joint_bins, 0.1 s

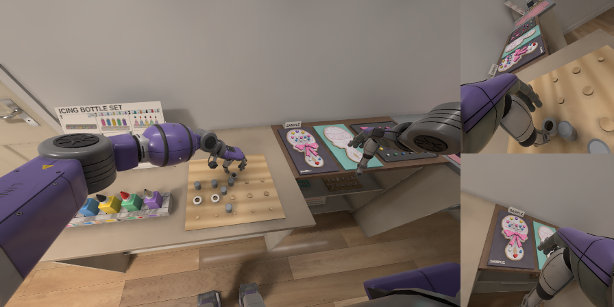R joints 110 104 -111 127 50 -64 62, 332 -450 1062, 0 0 -100, 88 -48 0, 96, tips 15 -12 123, 21 106 124, 4 106 125, -13 107 122. L joints 80 12 -105 68 99 -33 -30, 464 -89 891, 0 0 -100, -22 98 0, 42, tips 15 -18 124, 24 -75 125, 6 -76 125, -10 -40 66. Torso joints 536. Base. Camera 85 -12 1429, 65 -10 -75, -15 -99 0

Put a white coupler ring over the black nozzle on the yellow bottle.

128 128 128 128 128 128 128 255 128 128 128 128 128 128 128 128 128 128 128 128 128 128 128 128 128 128 128 112 128 128 128 128 128 128 128 128 128 128 128 128 128 128 128 128
